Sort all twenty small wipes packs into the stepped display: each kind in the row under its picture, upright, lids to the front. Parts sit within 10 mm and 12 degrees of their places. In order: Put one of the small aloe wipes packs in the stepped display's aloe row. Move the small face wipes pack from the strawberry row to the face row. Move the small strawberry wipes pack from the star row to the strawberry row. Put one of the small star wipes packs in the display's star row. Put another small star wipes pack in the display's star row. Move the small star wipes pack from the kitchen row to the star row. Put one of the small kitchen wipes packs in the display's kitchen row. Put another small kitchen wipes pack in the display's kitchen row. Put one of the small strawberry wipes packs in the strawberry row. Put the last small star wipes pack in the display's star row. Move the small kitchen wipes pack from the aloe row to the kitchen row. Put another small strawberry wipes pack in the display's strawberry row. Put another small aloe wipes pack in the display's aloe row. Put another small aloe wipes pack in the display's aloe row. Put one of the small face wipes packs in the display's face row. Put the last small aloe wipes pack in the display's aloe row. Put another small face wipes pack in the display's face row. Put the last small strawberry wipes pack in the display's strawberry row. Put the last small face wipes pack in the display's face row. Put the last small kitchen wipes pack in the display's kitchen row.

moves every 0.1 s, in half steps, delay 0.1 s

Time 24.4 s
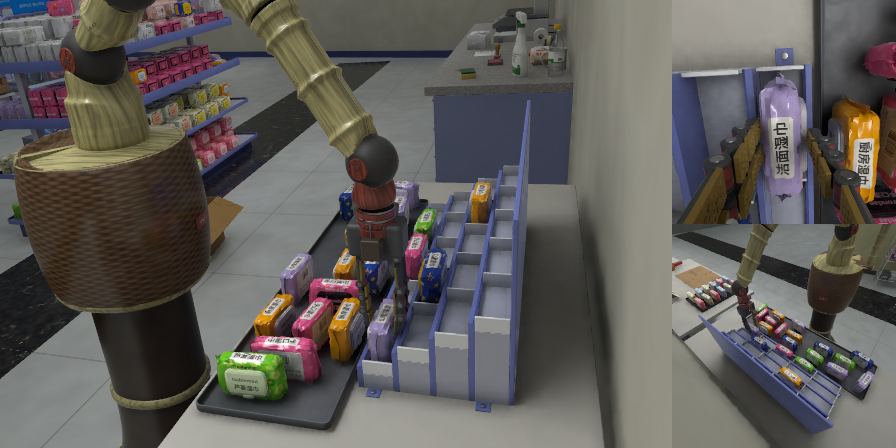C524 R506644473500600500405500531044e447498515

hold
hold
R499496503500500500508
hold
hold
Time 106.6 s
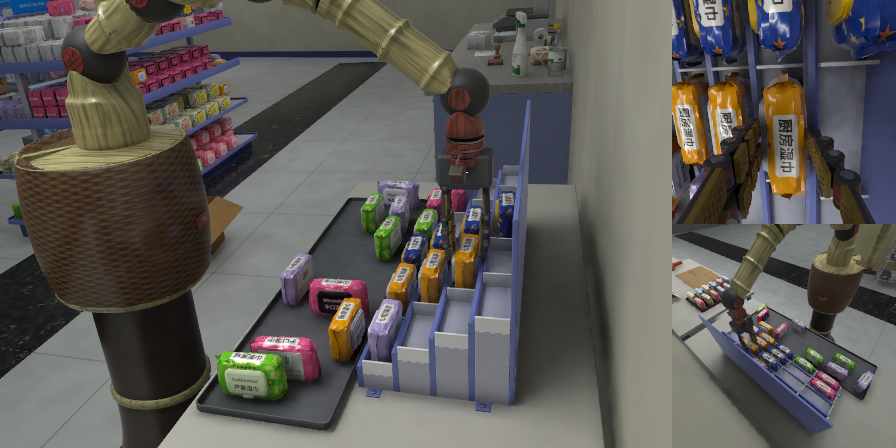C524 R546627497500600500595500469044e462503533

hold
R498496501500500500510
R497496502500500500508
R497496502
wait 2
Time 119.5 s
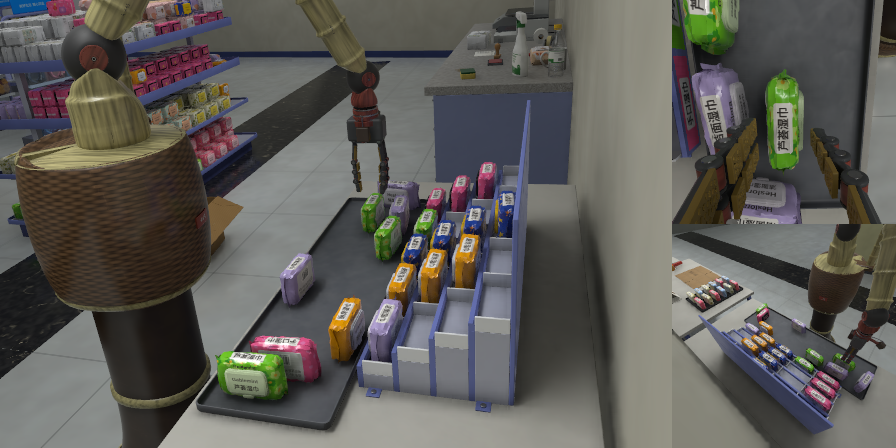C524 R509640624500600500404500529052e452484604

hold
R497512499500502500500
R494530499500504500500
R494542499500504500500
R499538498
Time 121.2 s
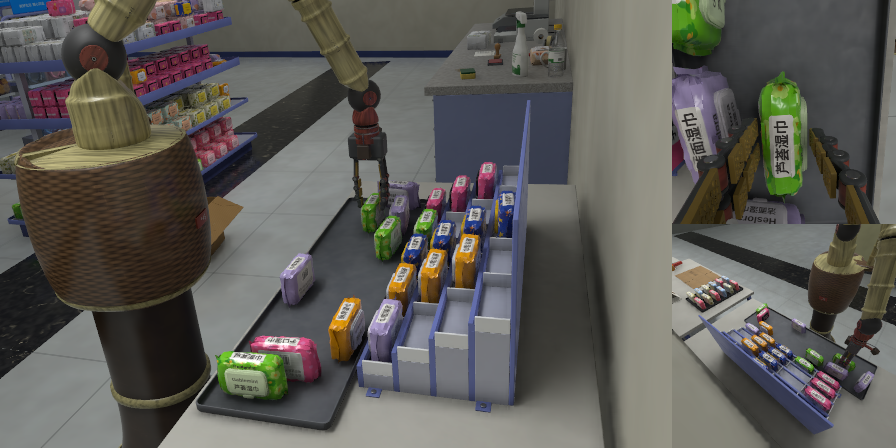C524 R509651624500600500405500531044e456493605

hold
hold
R497492499500500500497
R497484499500500500497
R499460498
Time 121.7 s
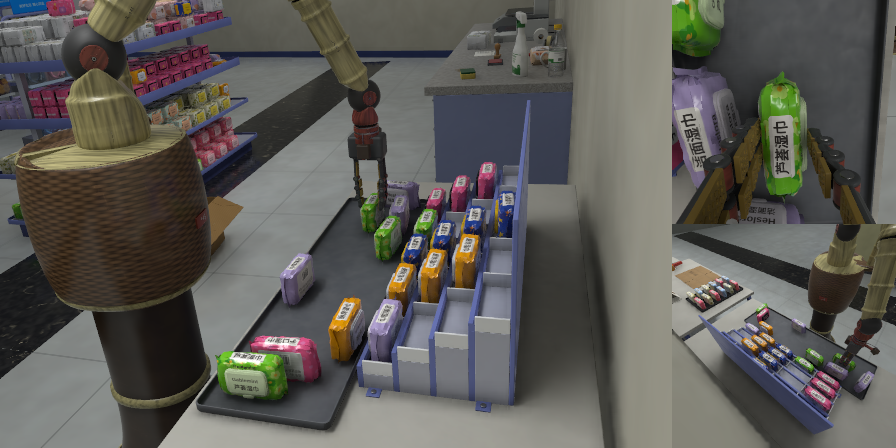C524 R508651624500600500405500531044e456492605

R499430498
R504402492
R511392480
R526398463
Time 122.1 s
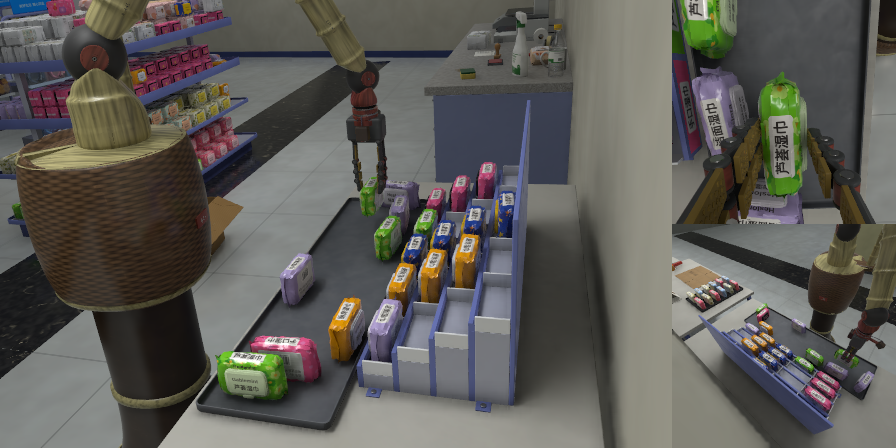C524 R509637623500600500405500531044e451483604

R542414445
R555432428
R562442421
R560450418500500500500
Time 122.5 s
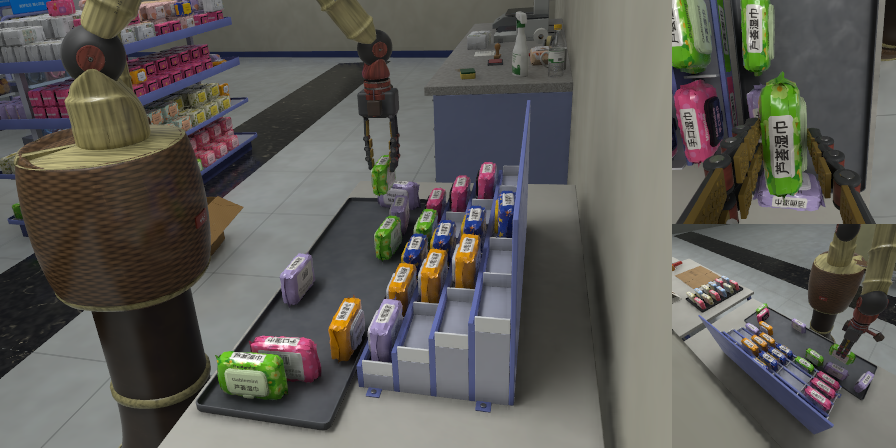C524 R518621611500600500405500531044e449474595

R560448418
R558450419
R560450418
R560452418
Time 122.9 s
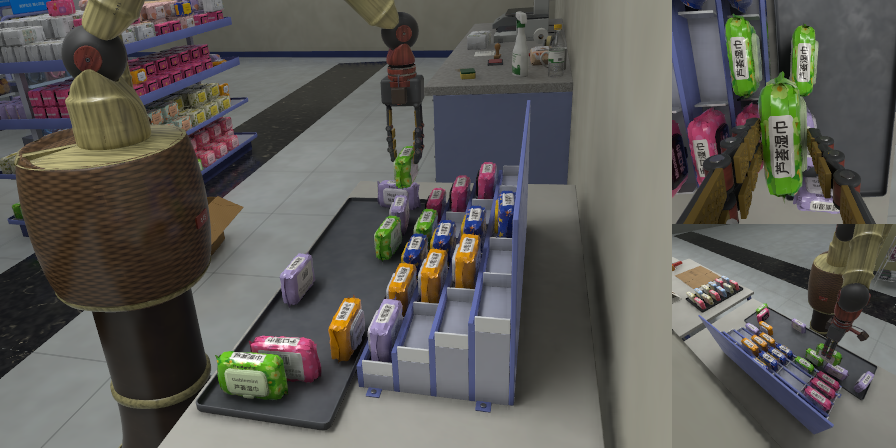C524 R532611594500600500405500531044e451473586

R562450417
R562462417
R562484417
R551524429
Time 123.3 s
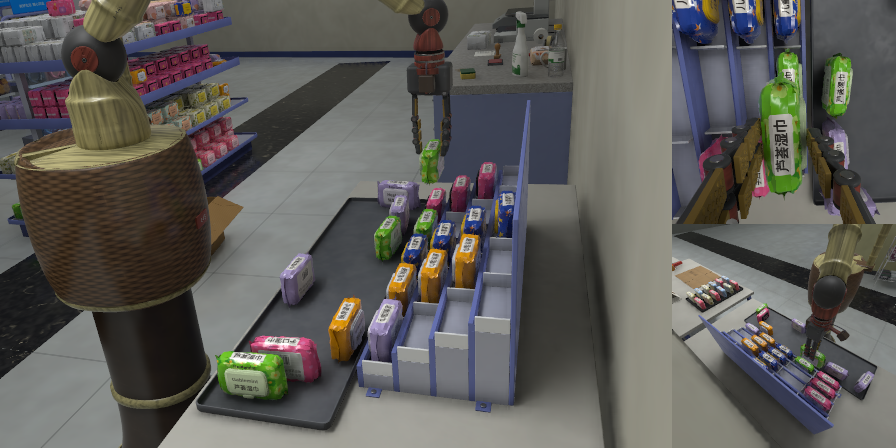C524 R545603577499600500405499531044e455475577

R535566449
R517584472
R505576489
R498548497
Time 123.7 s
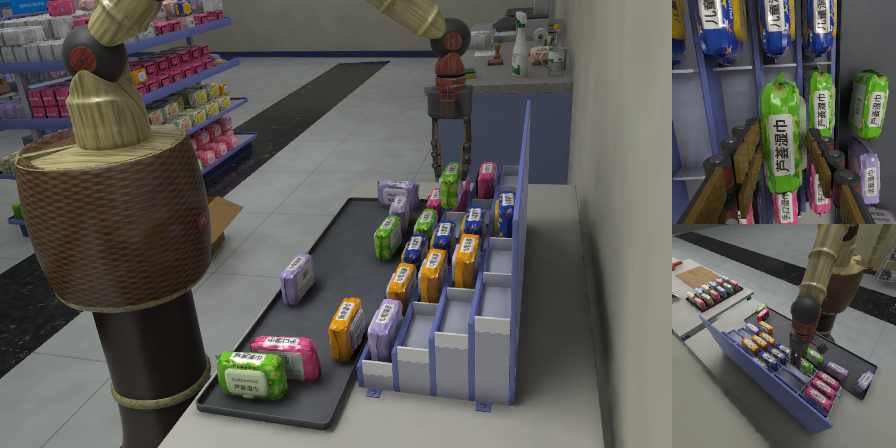C524 R552617568499600500405499531044e463488571

R494520499
hold
hold
hold
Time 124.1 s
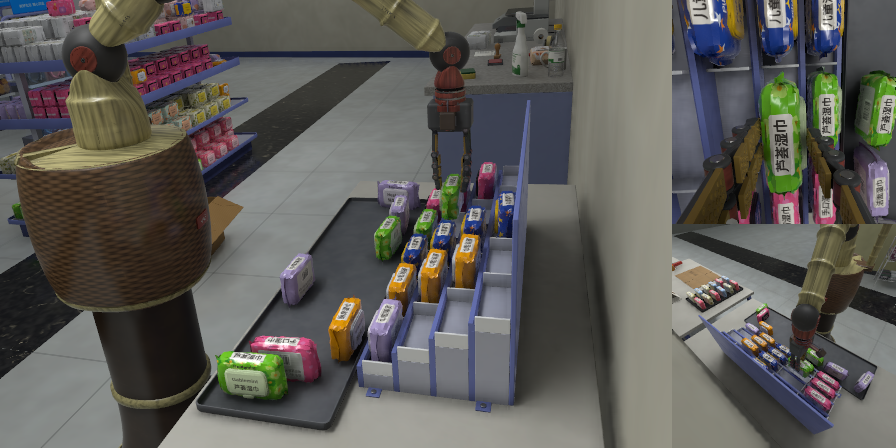C524 R552621568500600500405500531044e465491571

R500514500
R500530500
R497546499
R498544497
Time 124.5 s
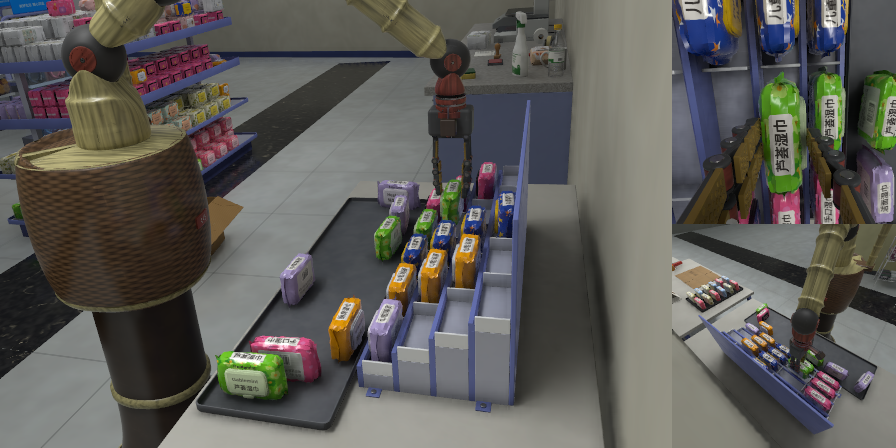C524 R552626568500600500405500531044e466494571

R496540498
R496528498
R494514499
hold
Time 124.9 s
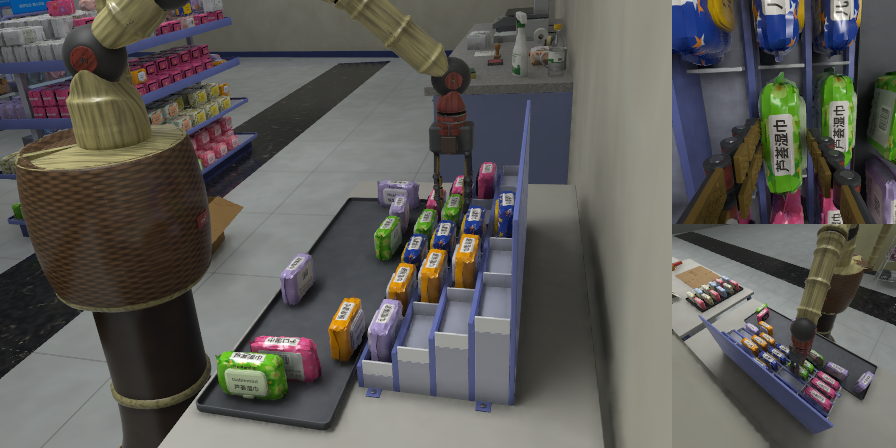C524 R552635568500600500405500531044e468501571

R497496499
hold
R499496498500500500508
hold
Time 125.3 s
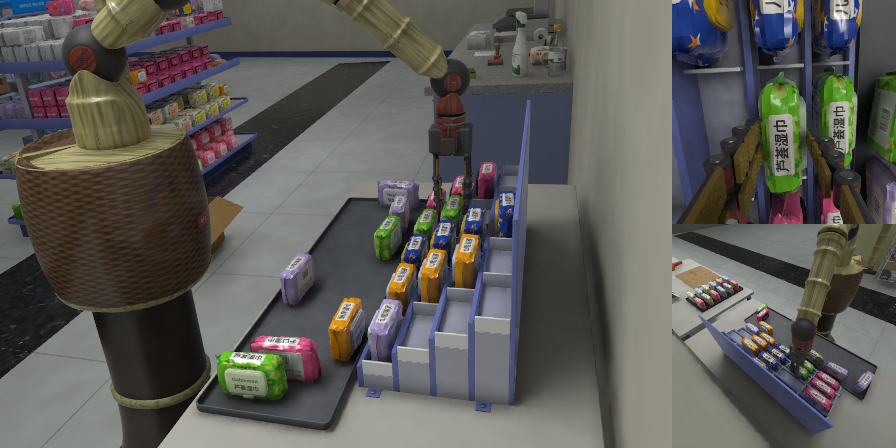C524 R552635568500600500405500531044e468501571

hold
hold
hold
hold
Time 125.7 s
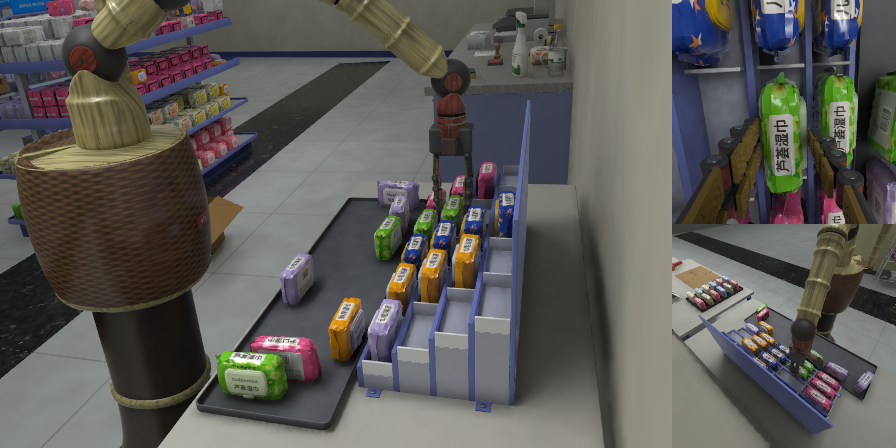C524 R553635568500600500405500531050e469501571

R496494498
R496476498
R496454498
R496426501
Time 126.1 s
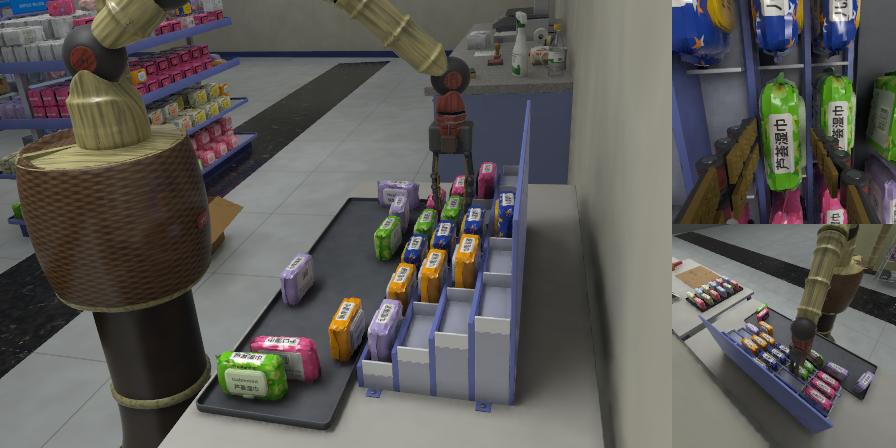C524 R553631568500600500405500531052e467498571

R488416503
R466430511
R435466522500502500500
R418510529500504500500
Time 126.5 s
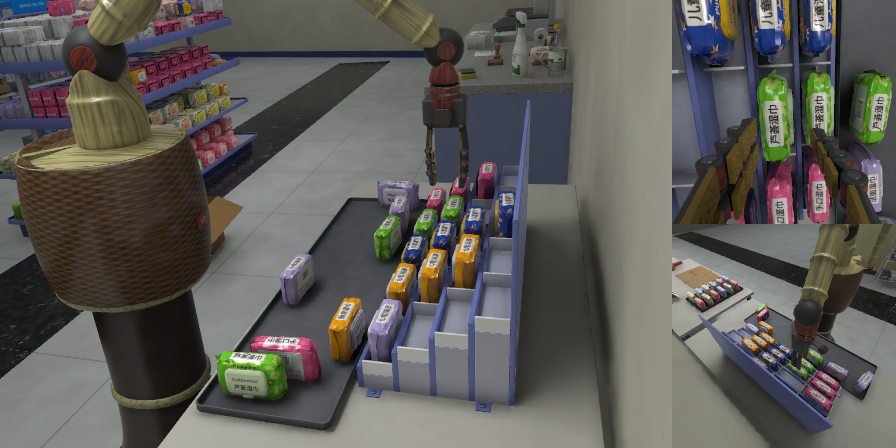C524 R548619569500600500405501531052e463488571

R419538531
R419556531501504502500
R423558529
R420558528501504502500
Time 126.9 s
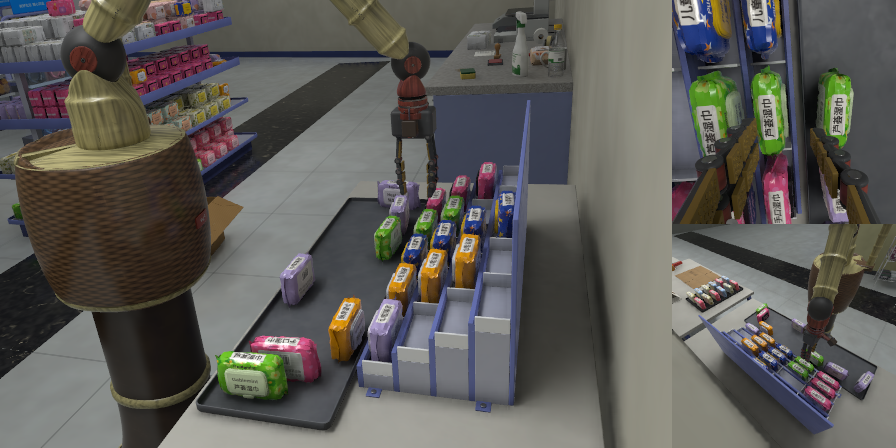C524 R532627576501600500406501534052e458482575

R422554527
R435542522500502500500
R451530517500502500500
R472516509
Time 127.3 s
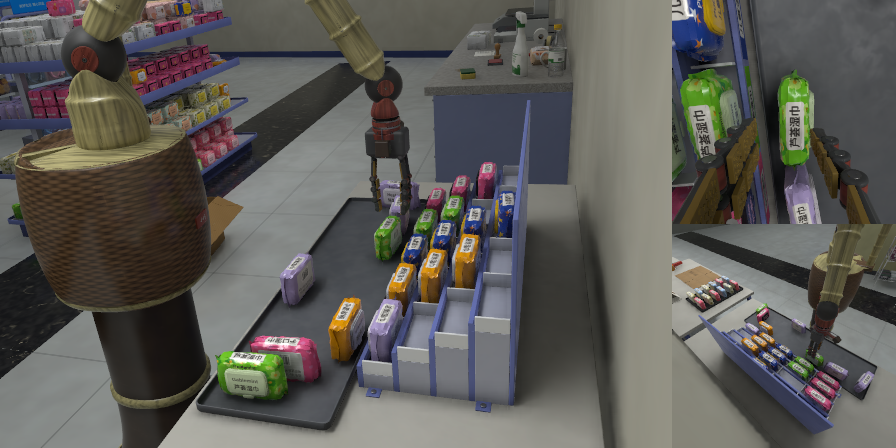C524 R518638582501600499407501535052e456483578

hold
hold
R498496497
R496498498
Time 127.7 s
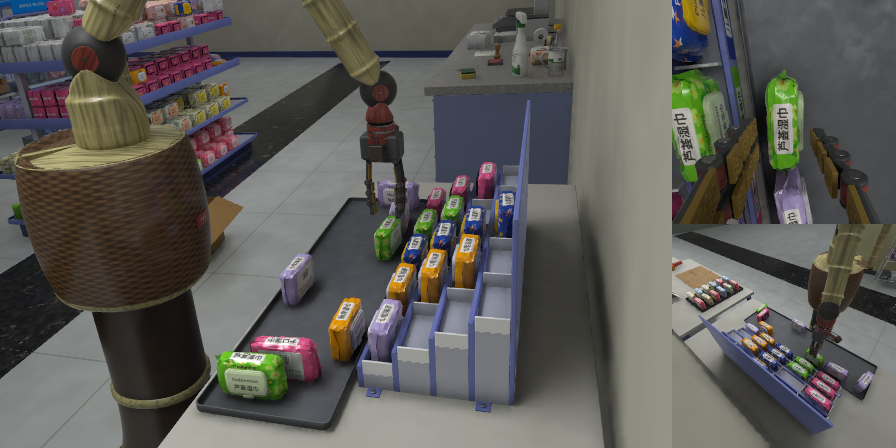C524 R516640582500600500407500536052e456484579

R496512498500502500500
R497530499
R497540499500502500500
R497540499
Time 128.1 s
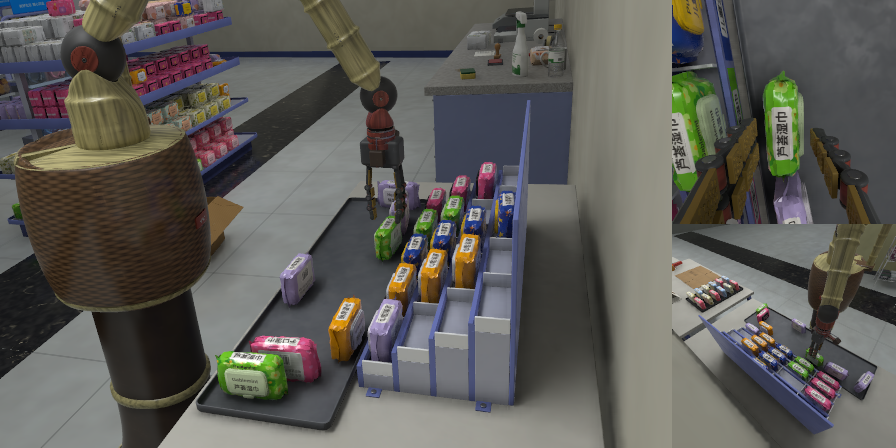C524 R515644582500600499407500537052e457486579

R496532498
R496524498
Re522514497
hold
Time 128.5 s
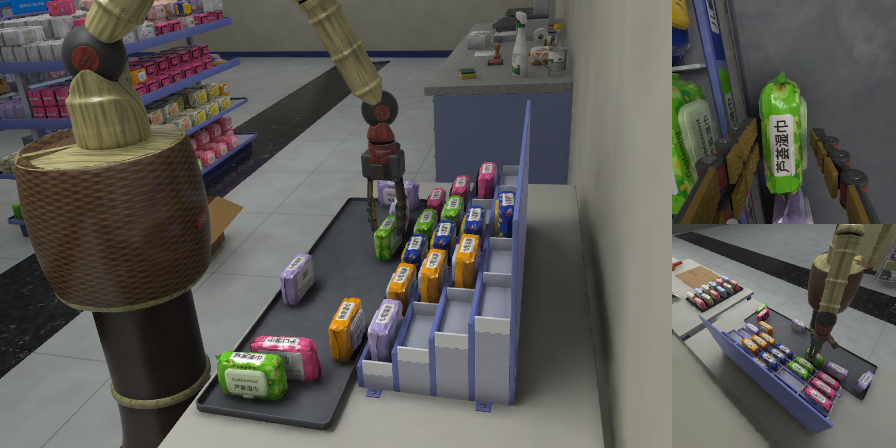C524 R515651582500600499407500537052e460492579

R499496498
hold
hold
hold
R497496499502500499489
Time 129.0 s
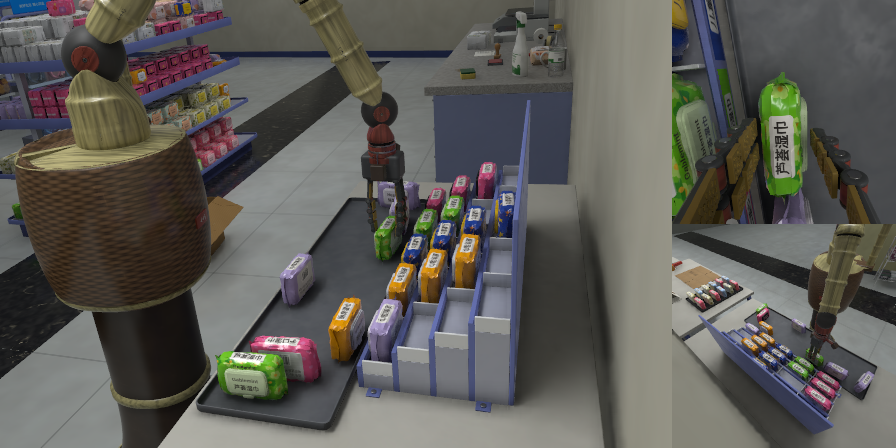C524 R515651582500600499407500537052e461492579

hold
hold
hold
hold
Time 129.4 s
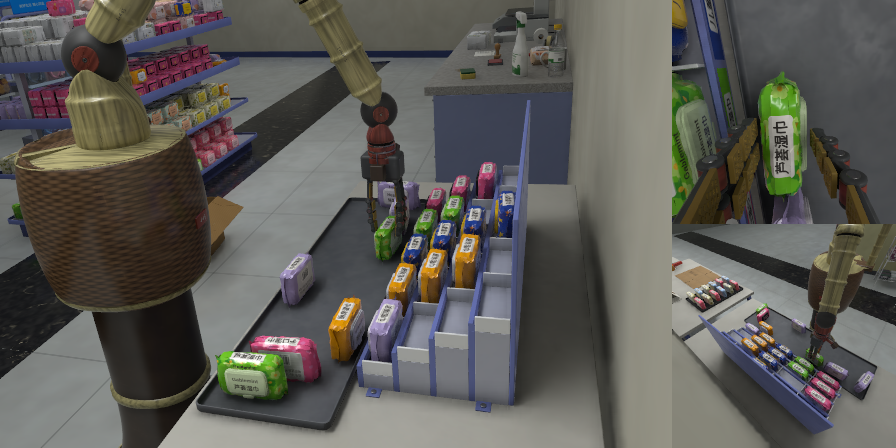C524 R515651582500600500407500537048e461492579

hold
R499492498
R499484498
R499460498
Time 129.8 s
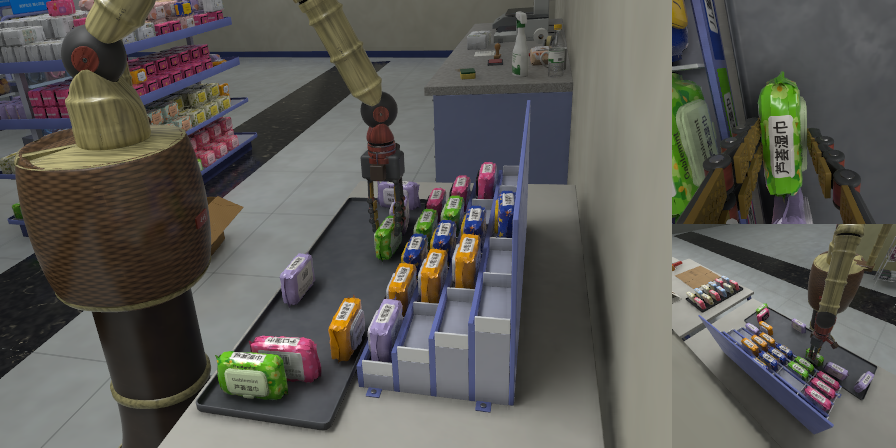C524 R515651582500600500407500537044e461492579

R496432498
R499404498
R497392499
R511390495
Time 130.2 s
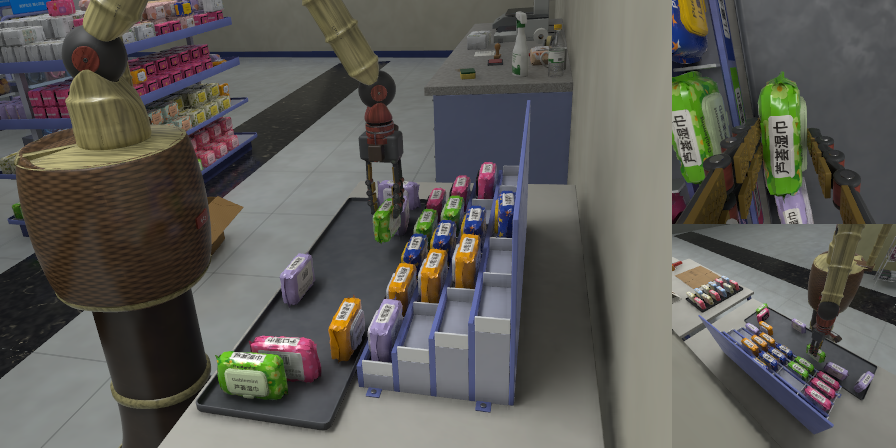C524 R515634582501600500407501537044e454478579

R531398486
R561414475499498503500
R581438466499496503500
R593458463500496500500
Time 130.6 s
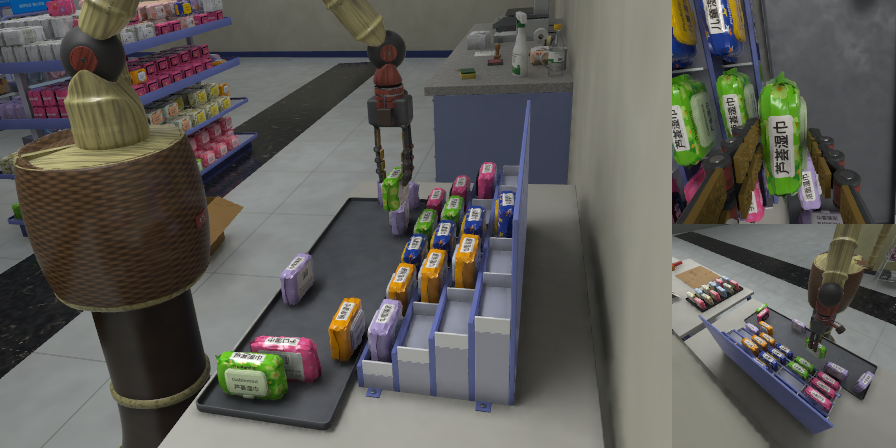C524 R524618579500600500407500536044e451472577

R599468461500496500500
R599468461499496498500
R597470461501496497500
R595474459501496497500
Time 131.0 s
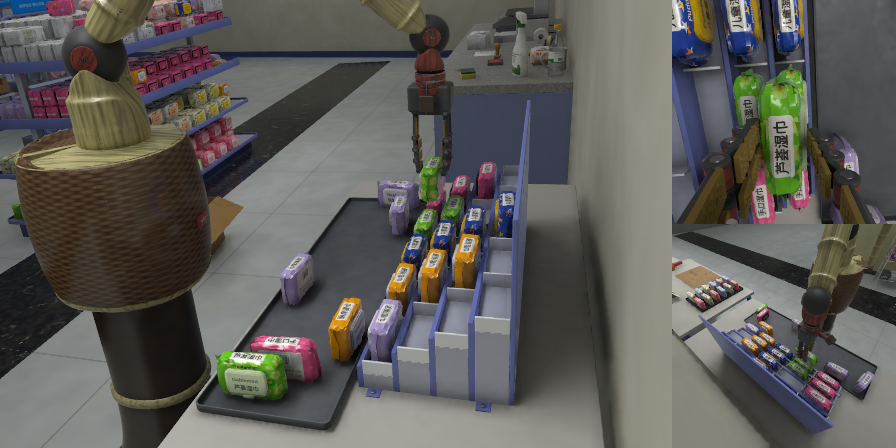C524 R547611571499600500406499533044e460482572

R597480461501496497500
R586496466499496498500
R562514474
R531522486
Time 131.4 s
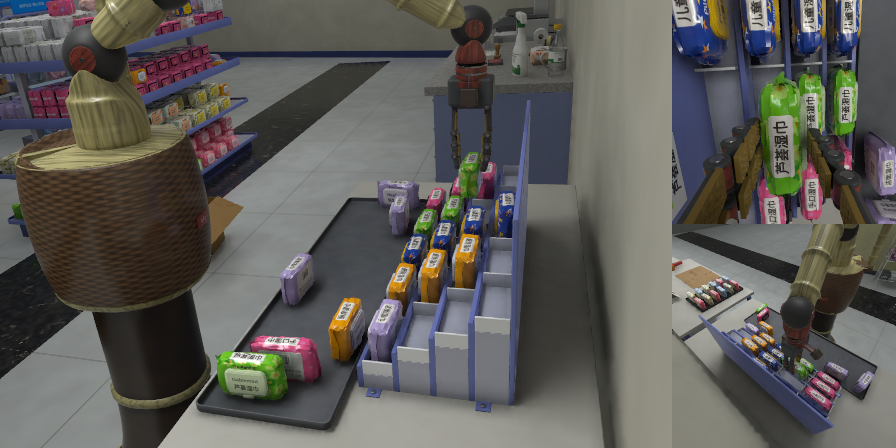C524 R564610564499600500405499531044e467493569

R510510493501498497500
hold
hold
hold
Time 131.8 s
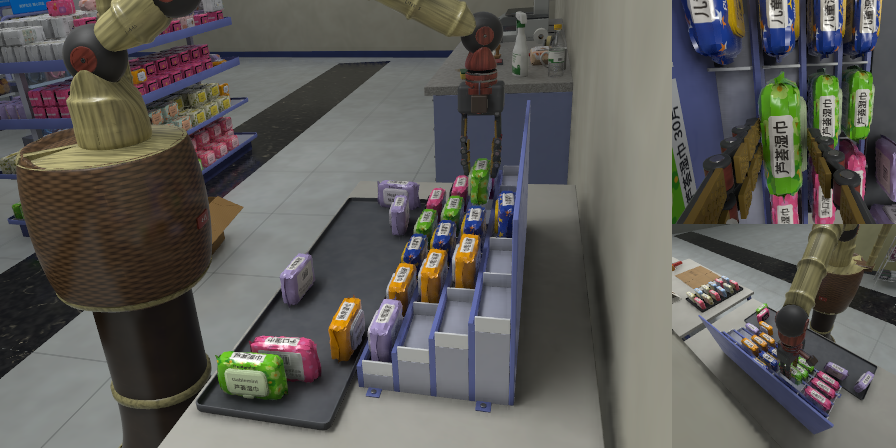C524 R567613563500600500405500530044e470499568

hold
hold
R497498499
R497496499
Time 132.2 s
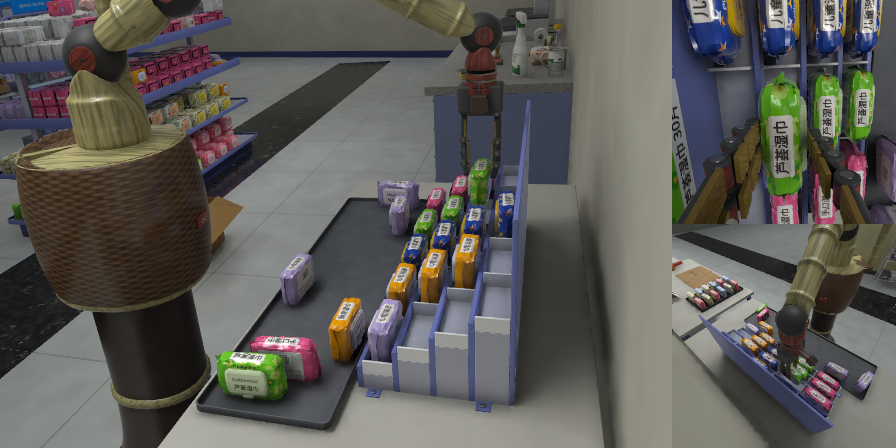C524 R567613563500600500405500530044e470500568

hold
hold
R497514499
R497534499
R496550498
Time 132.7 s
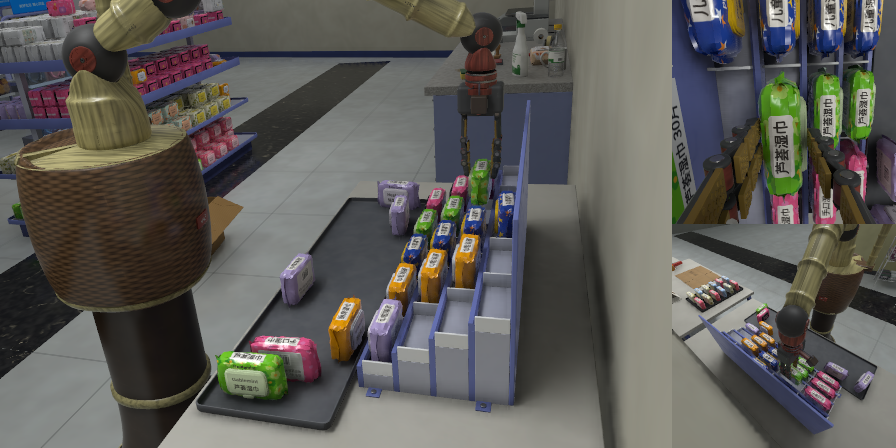C524 R567614563500600500405500530044e471501568

R498546497
R496542498
R494532499
R494516499
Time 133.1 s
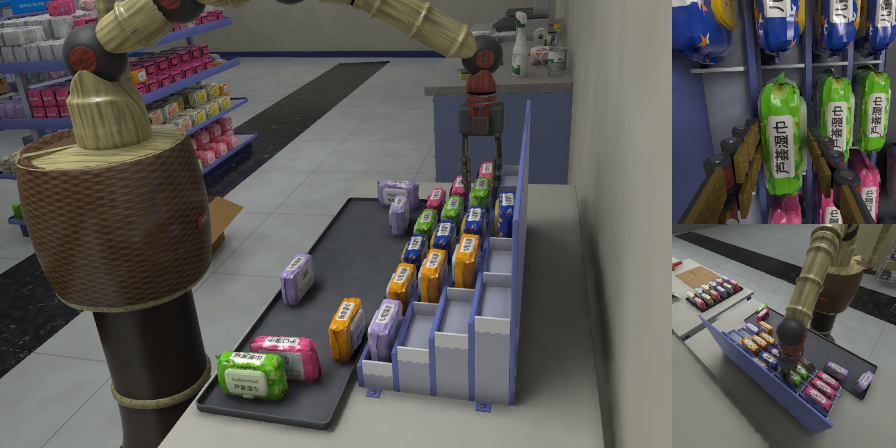C524 R568625563500600500405500530044e473507568

hold
hold
R497498499500500500510
R497498499500500500508
